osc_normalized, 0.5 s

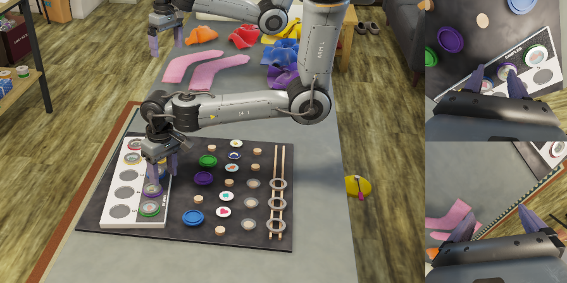R 490 -188 238, 0 0 -100, 57 82 0, 94. L 405 273 72, 0 0 -100, 60 80 0, 51. Base. Camera 120 1257 859, 13 -82 -56, -99 -15 -1

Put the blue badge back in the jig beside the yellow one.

[0.000, 0.000, 0.000, 0.000, 0.000, 0.000, -1.00, -0.489, 0.474, -0.031, 0.000, 0.000, 0.000, -0.09, 0.000, 0.000, 0.000]
